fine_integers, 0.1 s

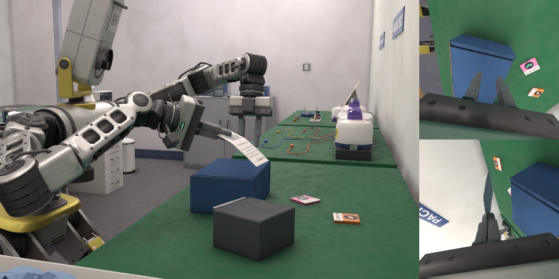R 501 -99 192, 80 52 -30, -38 6 -92, 0. L 511 92 147, 1 -20 -98, 100 3 0, 30. Base. Camera 791 -1084 332, -31 94 -15, 95 32 0
50077,-9895,19177,-15371,11187,-4984,17,51117,9207,14664,20781,21422,-2133,3014,0,0,0

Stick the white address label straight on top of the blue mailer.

48434,-4849,19062,-15803,10356,-4324,18,51089,9211,14624,20747,21446,-2085,3013,25,-8,-3
